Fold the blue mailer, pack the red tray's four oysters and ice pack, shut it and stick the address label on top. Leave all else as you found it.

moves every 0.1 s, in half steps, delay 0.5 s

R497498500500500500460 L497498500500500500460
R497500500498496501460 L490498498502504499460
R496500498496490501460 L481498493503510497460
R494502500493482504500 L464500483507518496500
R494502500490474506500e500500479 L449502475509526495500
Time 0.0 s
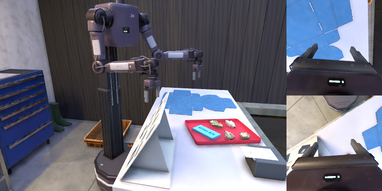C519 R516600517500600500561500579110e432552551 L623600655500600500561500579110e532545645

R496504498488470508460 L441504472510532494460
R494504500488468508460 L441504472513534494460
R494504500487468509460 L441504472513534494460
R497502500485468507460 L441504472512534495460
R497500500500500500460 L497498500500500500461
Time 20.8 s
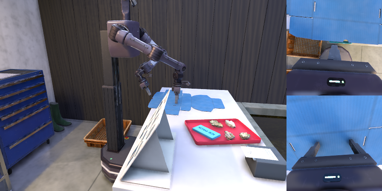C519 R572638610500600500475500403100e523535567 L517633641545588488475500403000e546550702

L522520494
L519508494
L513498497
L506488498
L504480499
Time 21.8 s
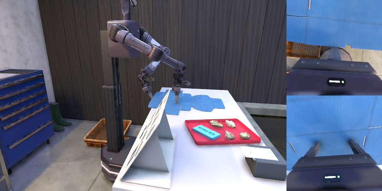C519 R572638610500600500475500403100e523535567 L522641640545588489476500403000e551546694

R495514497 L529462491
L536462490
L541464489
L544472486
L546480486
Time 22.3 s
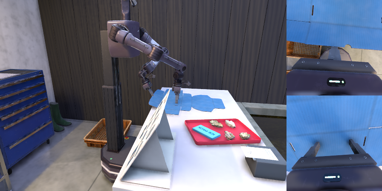C519 R572637610500600500475500403100e523534567 L524633639545589489476500403000e548547704

L551484485500500500500
L555488484
L557496483500500503500
L558506484502500506500
L554518485502500506500
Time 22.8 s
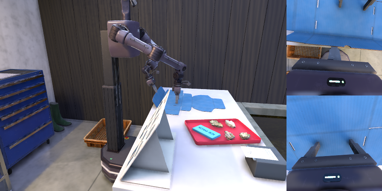C519 R573638610500600500475500403099e523534567 L534624637545589489476500403000e545548711

L548528485501500507500
L539540490501500507500
L530544492502500506500
L522542494502498506500
L517546496502498506500
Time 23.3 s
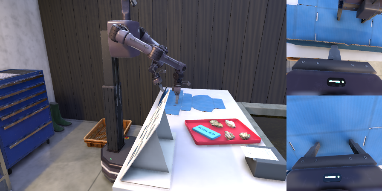C519 R573638610500600500475500403099e523534567 L548624634541590490476500403000e550542710

L514542498
hold
L511536498
hold
hold
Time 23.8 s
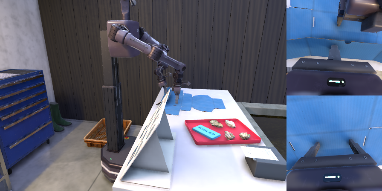C519 R572638610501600500475500403100e523534567 L555630632537592490476500403000e552540708

hold
hold
hold
hold
hold
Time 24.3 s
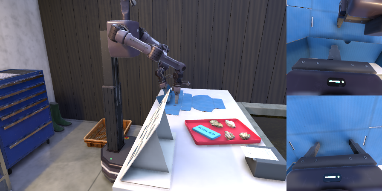C519 R572638610500600500475500403100e523535567 L556633631536593491476500403000e552540708

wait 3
L503514500
L494494502499500496500
L484472503499500493500
L470458508498500491500
L454456511496500490500
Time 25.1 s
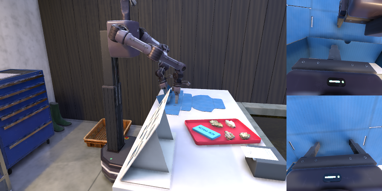C519 R572638610500600500475500403100e523535567 L556633631535593491476500403000e552540708

L444466514498500491500e487516503
L438480514498500491500e480522499
L437496512499500493500e479528497
L439506516e482524494
L452510523500500497500e496502501
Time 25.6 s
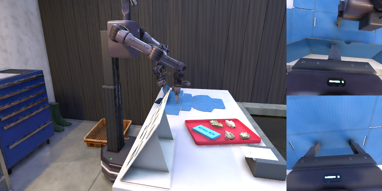C519 R572638610500600500475500403100e523535567 L551625633541591489476499403000e551541710

L468510530e512482505
L486506523e513482502
Le506492500
hold
hold
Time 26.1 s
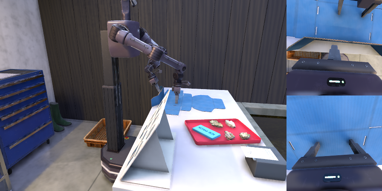C519 R572638610500600500475500403100e523534567 L535624638545588488476500403000e547546711

hold
hold
L500500497
hold
hold
L499500498
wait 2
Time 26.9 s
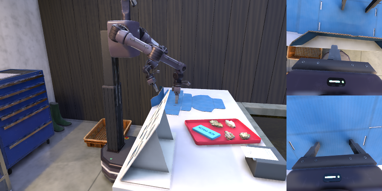C519 R572638610500600500475500403100e523535567 L534625641546588489476500403000e548544711

L500504506502500506500
L501508513505500515500
L501512523505500524500
L503514531508500530500
L503514534509502535500
L502516536509502535500
L503516537509500535500
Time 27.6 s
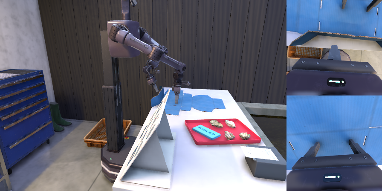C519 R572638610500600500475500403100e523535567 L534626642541591490476500403000e548543713

L505518543509500532500
L511524559506500522500e491472542
L519528574502500511500
L528518566
L538506547
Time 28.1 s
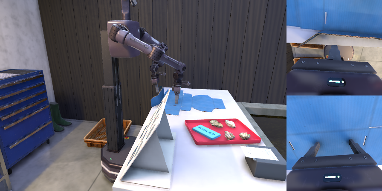C519 R572638610500600500475500403100e523535567 L535630652511599497475500403000e549536721

L553500528
L567498516
L566498503
L557500490
L553500473
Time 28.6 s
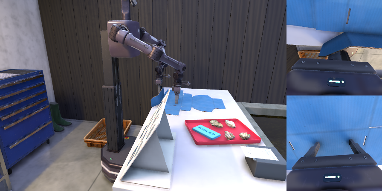C519 R572638610500600500475500403100e523534567 L541635668500600500475500403000e545528733

L550500460
L538502443
L525502431
L507502428
L491502434
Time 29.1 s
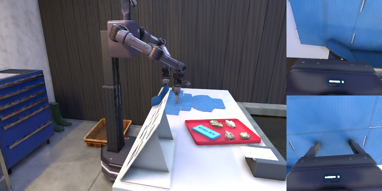C519 R572638610500600500475500403100e523534567 L558635668500600500475499403000e548527731

L474502443e513514451
L462502451
L457502463
L459504477
L474508488
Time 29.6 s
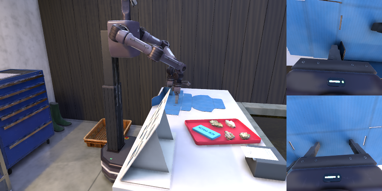C519 R572638610500600500475500403100e523534567 L563636651500600500475500403000e554532716

R496508495500500500460 L490510498
R493494492500500500460 L497508500
R487478485500500500460
R470470462
R452476441
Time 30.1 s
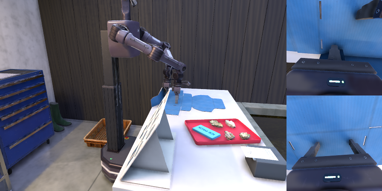C519 R572638610500600500475500403100e523534567 L554637642500600500475500403000e554535709

R449488438500502500460
R457496447500502500460
R461500455500500500460
R462500453500500500460
R461500452501500502460
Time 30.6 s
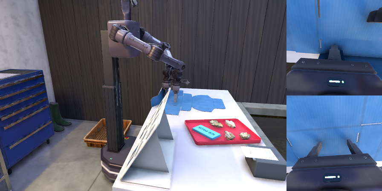C519 R566633603500600500476500403072e519533554 L554638642500600500475500403000e554535709

R461500452501500502460
R462500453500500500473
R461500455 L500504500
R459500456e470486462 L502498499
R459498459 L508492493500500500540
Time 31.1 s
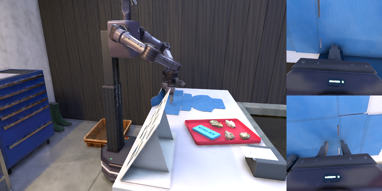C519 R555633589500600500475500403027e511531539 L554638642500600500475500403000e554535709

R459498462 L526490472500500500540
R454500463 L545490448500500500540
R451502468 L557492437500500500540
R448502474 L560492440500500500540
R446502478 L553498451500500500540
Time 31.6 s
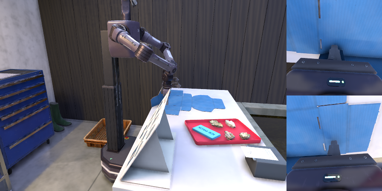C519 R545633577500600500475500403000e501528527 L555637641500600500475500403000e555535709

R442502482 L544502462499500498540
R421504489 L529512475499500498540
R405504500 L518516487499500498540
R407504527 L508516493
R422504554 L506514500
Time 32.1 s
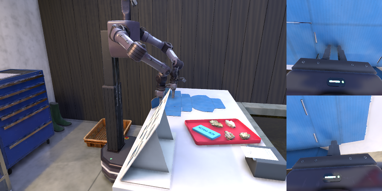C519 R532633568500600500475500403000e490526519 L570636626499600500475500403036e558535693

R446504576 L504514505500500500500
R471504586e546534532
R507504584
R540502574 L502514506
R560500548
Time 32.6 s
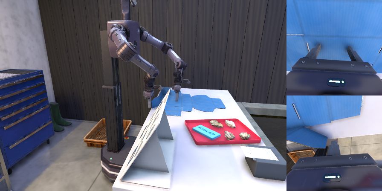C519 R509634572501600500475500403000e478527515 L574637622500600500475500403090e558536686

R566498522
R545498506
hold
hold
hold
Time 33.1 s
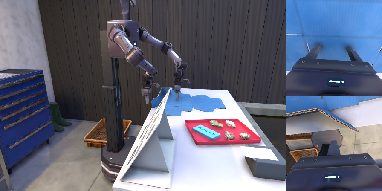C519 R513635592500600500475500403000e493536526 L575638622500600500475500403090e557535686

hold
hold
R503500500
hold
hold
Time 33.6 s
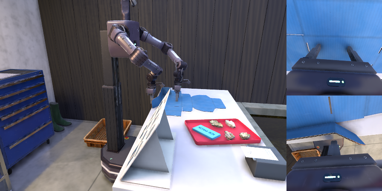C519 R518635592500600500475500403000e496536528 L575638622500600500475500403090e557536686

hold
R506500476500496500500
R512500450500492500500
R514500437500492500500
R517498437500492500500
R534498444
R550500454
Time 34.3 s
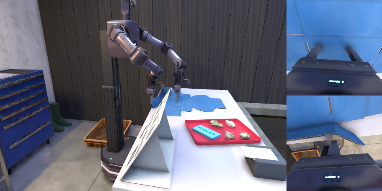C519 R519635590500600500476500403000e495535526 L575638622500600500475500403090e557536686

R559500470
R558500484
R559500501
R561500516
R558500537
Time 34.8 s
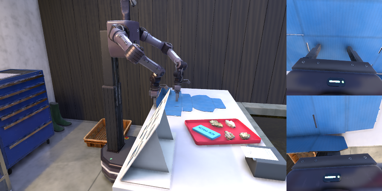C519 R527635574500600500481500402000e490529521 L575638622500600500475500403090e558536686

R551502553e555508548
R537504561
R521502561
R503502561
R489502560
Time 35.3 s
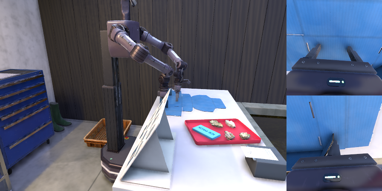C519 R543636576500600500481500402000e500531527 L575638622500600500475500403090e558535686

R478502551
R475504538
R481508521
R492510507
R498508501
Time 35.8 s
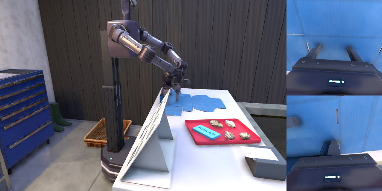C519 R547636592500600500481500402000e509534538 L575638622500600500475500403090e558536686

hold
hold
L500512506500502500460
L501502507500502500460
L504490510500502500460
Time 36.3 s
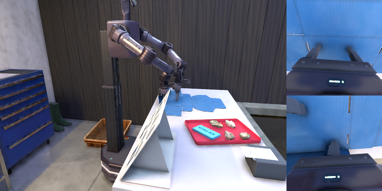C519 R544638598500600500481500402000e509536540 L575638622500600500475500403090e558536686

L510476518
L511468525500500500460
L516476537500500500460
L519490547500500500460
L523496551500500500460
R500504500 L525498553500500500460
R502496499 L525498553500500500460
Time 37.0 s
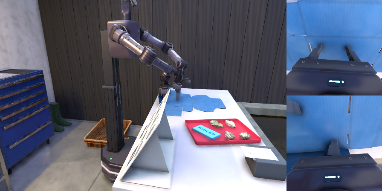C519 R544638598500600500481500402000e509536540 L577634624500600500474500403067e559533690

R510490499 L525498553501502502472
R540488497 L525498553
R569488488 L523498554
R578488464500498500500 L522498553
R571488438 L523498551e498486523
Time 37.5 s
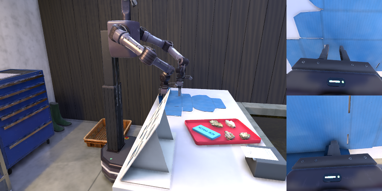C519 R544638598500600500481500402000e509536540 L583632637500600500474500403021e559531701

R558488418500496500500 L523498551e499486520
R546490407500494500500 L522498550500500500500
R538490401500494500500 L521500548
R534490402500494500500 L521502545500502500500
R534492402500494500500 L517510535
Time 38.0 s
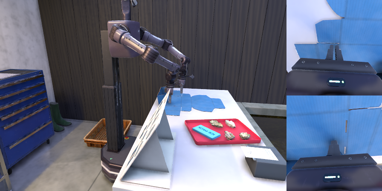C519 R559635592500600500482500402000e514532543 L590632652499600500473500404000e558527709

R532496409501494502500 L511516522
R522506428500496500500 L504512510
R510516457
R500512482500498500500
R499502496
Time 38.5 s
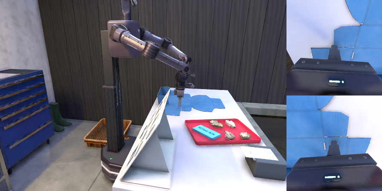C519 R572632567499600500487500401000e513526539 L597632665499600500473500404000e557526715

hold
hold
hold
hold
R494498500
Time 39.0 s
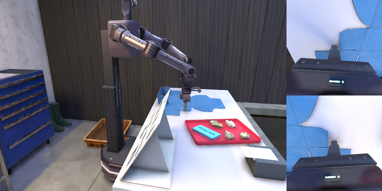C519 R576635553498600501490501400000e515527541 L598635667499600500472500404000e557526715

R493498501
hold
hold
hold
R488508505500502500500 L500508503500502500500
R482518510500504500500 L500518503500504500500
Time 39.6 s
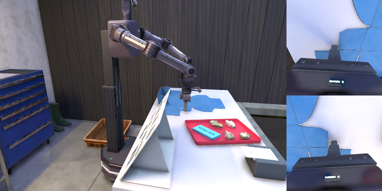C519 R576635553498600501490500400000e514527540 L598635667499600500473500404000e557526715

R487518509 L497518500
R494512508 L496510495
R498504510 L496502493
R499500511 L495500488
R501500510 L497500487
